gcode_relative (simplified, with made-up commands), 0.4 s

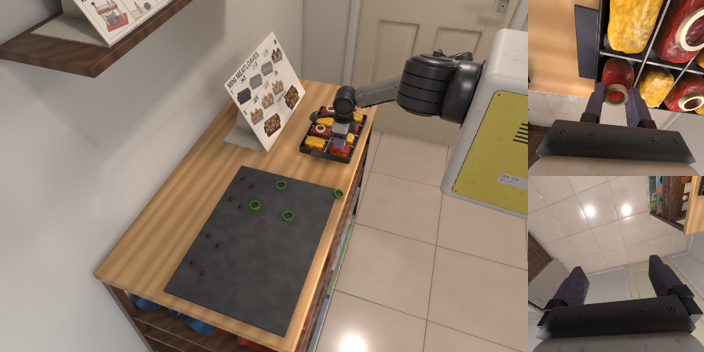R 598 5 520, 0 0 -100, 0 100 0, 94. L 353 485 69, 0 0 -100, 100 9 0, 36. Base. Camera -692 188 992, 60 36 -72, 47 -88 -5

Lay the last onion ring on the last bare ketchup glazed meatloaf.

T2 G91 G1 X0.2 Y0.3 Z-9.5 A-0.1 B0.1 C0.0 S46.5
